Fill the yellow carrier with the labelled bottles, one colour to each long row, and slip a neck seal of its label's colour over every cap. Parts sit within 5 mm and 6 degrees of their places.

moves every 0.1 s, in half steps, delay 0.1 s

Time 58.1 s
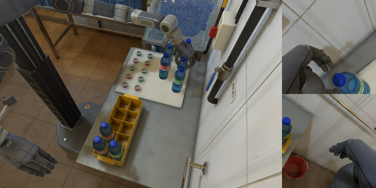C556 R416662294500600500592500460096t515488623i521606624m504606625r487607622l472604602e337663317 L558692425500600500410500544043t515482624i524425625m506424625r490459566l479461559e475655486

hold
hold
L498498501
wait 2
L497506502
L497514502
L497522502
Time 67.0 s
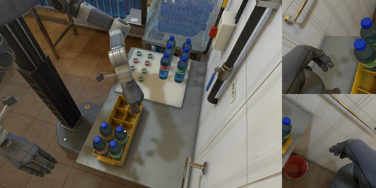C556 R416662294500600500592500460096t515488623i521606624m504606625r487607622l472604602e337663317 L492689361500600499450501586043t515482625i524424626m506424625r490460566l478461559e473659460

L548500595503478501500e498514568
L548498595501478502500e494514566
L548500595500478500500e490514566
L548500595500480500500e488512563
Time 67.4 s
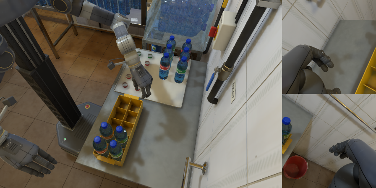C556 R416662294500600500592500460096t515488623i521606624m504606625r487607622l472604602e337663317 L502689381500600500436500576043t515482625i524424626m506424625r490460566l478461559e473662476

L547498597501480502500e486510559
L547498597503478501500e483508554
L548500595502478499500e481506550
L548500595500478500500e480506549
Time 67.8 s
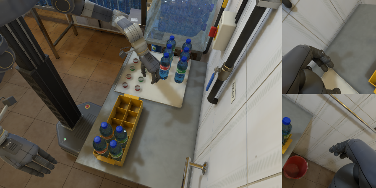C556 R416661294500600500592500460096t515488623i521606624m504606625r487607622l472604602e337663317 L513689402500600500424500565043t515482625i524424626m506424625r490460566l478461559e469665490

L548498595500478500500e480504546
L548498595500478500500e482502541
L548500595500478500500e483502538
L547500593502480499500e483500535
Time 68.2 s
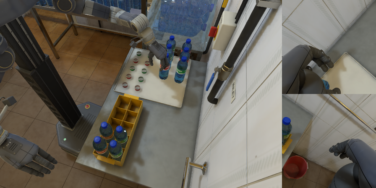C556 R416662294500600500592500460096t515488623i521606624m504606625r487607622l472604602e337663317 L524689423500600500414500551043t515482625i524424626m506424625r490460566l478461559e464666500

L545498590502480499500e487496529
L542500584500480500500e488496523
L536504570500484500500e490498519
L528506556500488500500e492498514
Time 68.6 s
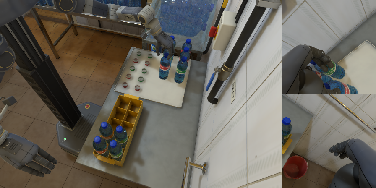C556 R416661294500600500592500460096t515488623i521606624m504606625r487607622l472604602e337663317 L534689443500600500407500537043t515482625i524424626m506424625r490460566l478461559e461666507

L519508540500490500500
L511510526
L504506511502498499500
L499500503
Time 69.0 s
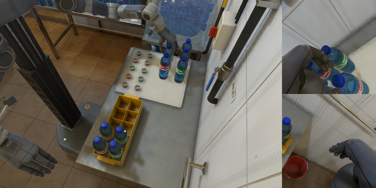C556 R416662294500600500592500460096t515488623i521606624m504606625r487607622l472604602e337663317 L539691452499600500405499530043t515482625i524424626m506424625r490460566l478461559e459666509

hold
hold
L496506500
L495516499
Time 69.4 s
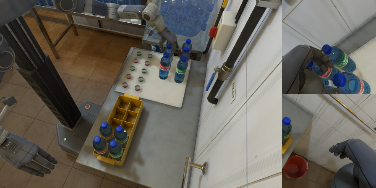C556 R416662294500600500592500460096t515488623i521606624m504606625r487607622l472604602e337663317 L539692452500600500405500530043t515482625i524424626m506424625r490460566l478461559e459666509

L497524499
L498528501
L497524502
L499516503t500496500i500505500m500504500
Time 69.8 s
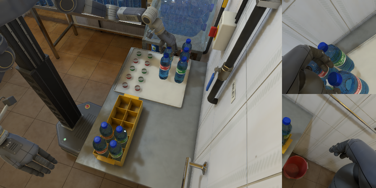C556 R416662294500600500592500460096t515488623i521606624m504606625r487607622l472604602e337663317 L539697452500600500405499530043t515482625i524424626m506424625r490460566l478461559e457669509

L499510503t500488500i500513500m500512500
Lt500488500i500513500m500512500
L498502501t500489500i500507500
L498500501t500499499i500503499m500501499
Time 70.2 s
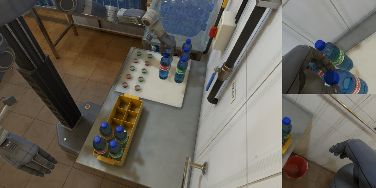C556 R416662294500600500592500460096t515488623i521606624m504606625r487607622l472604602e337663317 L539699452500600500405500530025t515474625i524434626m506434626r490460566l478461559e456670508

Lt501482494i499511496m500508496r500500498l501500499
Lt503467487i497519494m499515493r500500497l501500497
Lt505458480i496523491m499520491r500500497
Lt506457478i496524490m499520490r500500497l501500497
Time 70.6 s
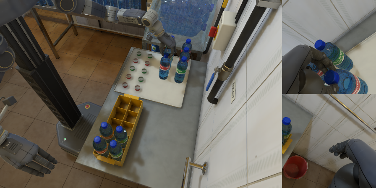C556 R416662294500600500592500460096t515488623i521606624m504606625r487607622l472604602e337663317 L539699452500600500405500530022t515472624i524435626m506436625r490460565l479461558e456670508

L497492502t507458479m499519491r500500497
L497484502t506461481i497523491m499518491r500500497l500500498
L499466503t506463483i497522492m499517492r500500497l500500498
L497448499t505467485i497521492m500515493l500500498e517474506
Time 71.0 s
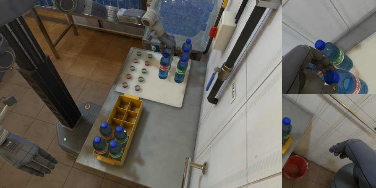C556 R416662294500600500592500460096t515488623i521606624m504606625r487607622l472604602e337663317 L539699452499600500405499530020t514471624i524435626m505436625r490460561l479461555e456670509

L492426493499502498500t505469487i497519493m500514494r500499497l500499498e525466507
L486414487500504500500t505471489i497518494m501513495l500499498e527462503
L474418471500508500500t504473490i497517494m500512495e528462496
L461430453500514500500t504474490r500499499l500499499e526468489
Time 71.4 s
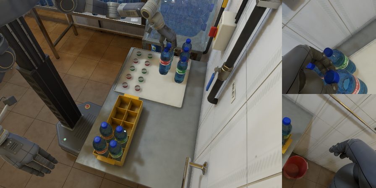C556 R416661295500600500592500460096t515488623i521606624m504606625r487607622l472604602e337663317 L538685451500600500405500531021t515472624i524435626m506436625r490459558l479460552e461664510

L448452438500518500500t503475491i498516494m500511495e522482483
L438474425500522500500r500499499l500499499e517494478
L435488420500524500500t504472490i498518494m500512495r500499499e515500475
L434494418500524500500t504470489e515500470
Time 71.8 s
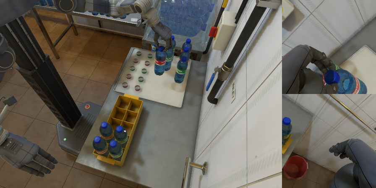C556 R416662294500600500592500460096t515488623i521606624m504606625r487607622l472604602e337663317 L528675437500600500410500543021t515472624i524435626m506436625r490458557l478459551e465660507

L431496417498524501500t504470488m499513494r499499499e517500465
L431496417498524501500e517500462
L431498417501526502500e521498456
L431496417501526502500e521494453
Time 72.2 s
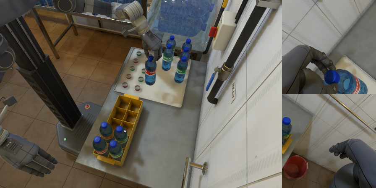C556 R416662294500600500592500460096t515488623i521606624m504606625r487607622l472604602e337663317 L513674418500600500420500559021t515472624i525435626m506436625r490457556l478458551e468660500

L431496417498524501500e519494450
L432496419497524499500e518492448
L432496419500524500500e519490441
L432494419500524500500e517488437
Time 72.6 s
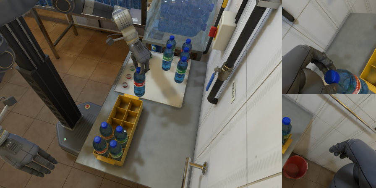C556 R416662294500600500592500460096t515488623i521606624m504606625r487607622l472604602e337663317 L498675399500600500433500574021t515472624i525435626m506436625r490457556l478458551e473659489

L433494416498524501500e513488435
L434496418498524501500e509488432
L432496419500524500500e506488430
L433496421499524498500e503486429
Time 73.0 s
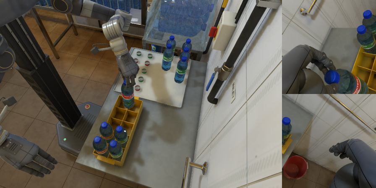C556 R416662294500600500592500460096t515488623i521606624m504606625r487607622l472604602e337663317 L484674380499600500447499585021t515472624i525435626m506436625r490457556l478458551e476656474

L439494427497522499500e499486434
L444494435498520501500t505471489i496519493e495488440
L455494450498516501500e493488448
L467496463500512500500e494494466
